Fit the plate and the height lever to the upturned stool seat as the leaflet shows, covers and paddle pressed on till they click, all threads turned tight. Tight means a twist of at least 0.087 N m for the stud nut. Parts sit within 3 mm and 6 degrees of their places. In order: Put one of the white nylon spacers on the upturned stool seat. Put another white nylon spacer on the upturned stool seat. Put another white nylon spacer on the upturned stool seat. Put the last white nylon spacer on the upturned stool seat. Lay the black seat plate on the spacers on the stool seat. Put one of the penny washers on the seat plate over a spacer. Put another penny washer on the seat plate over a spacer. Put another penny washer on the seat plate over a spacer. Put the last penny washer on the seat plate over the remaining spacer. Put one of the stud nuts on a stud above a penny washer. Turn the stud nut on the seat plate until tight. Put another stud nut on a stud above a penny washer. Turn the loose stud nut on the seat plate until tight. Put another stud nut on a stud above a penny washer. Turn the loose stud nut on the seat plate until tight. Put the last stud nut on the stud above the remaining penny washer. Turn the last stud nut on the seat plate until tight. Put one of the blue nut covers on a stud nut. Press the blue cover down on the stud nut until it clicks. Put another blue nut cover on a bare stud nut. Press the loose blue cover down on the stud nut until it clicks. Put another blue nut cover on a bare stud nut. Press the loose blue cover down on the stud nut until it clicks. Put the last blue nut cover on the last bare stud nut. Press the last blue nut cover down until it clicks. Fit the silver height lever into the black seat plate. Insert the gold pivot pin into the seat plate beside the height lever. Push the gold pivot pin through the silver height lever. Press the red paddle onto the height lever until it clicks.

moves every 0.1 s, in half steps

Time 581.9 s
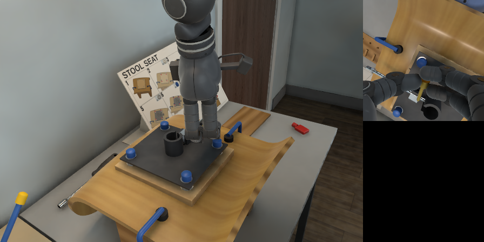C533 R508588377510598517479519404002t500486659i515504658m485516661e583457416

R512534495501520498500
R506522501
R503506502498502499500
hold
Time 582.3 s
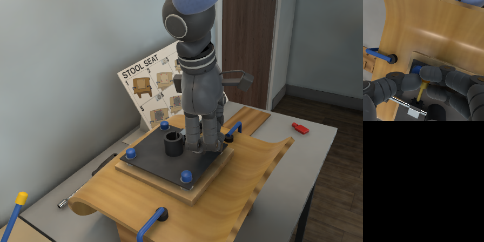C533 R510594377513598516467520408002t500486659i515504658m485516661e580458417

hold
hold
hold
hold
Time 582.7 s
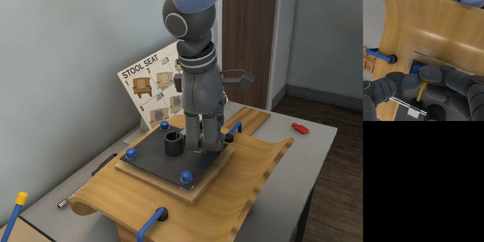C533 R510594376513598516467520408002t500486659i515504658m485516661e580458417

hold
R497502501499502502500
R491506504
R490506506
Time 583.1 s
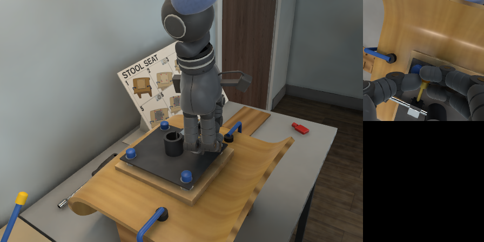C533 R509595377513598515466519408002t500486659i515504658m485516661e579459417

R494504503499500502500
R497502501
R500502500
R500500500
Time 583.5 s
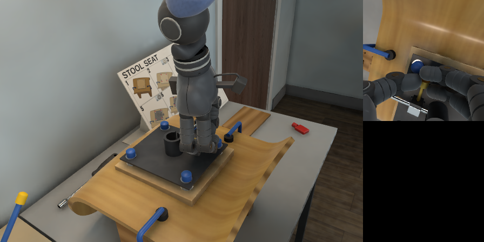C533 R508597378513598515466518408002t500486659i515504658m485516661e579460418

R500500500
R500498500
R500498500
R500496500
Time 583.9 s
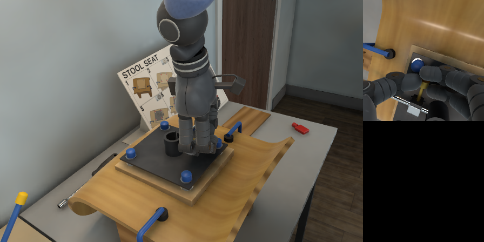C533 R507597378513598515466518408002t500486659i515504658m485515661e578460418

R500496500
R500496500
hold
hold
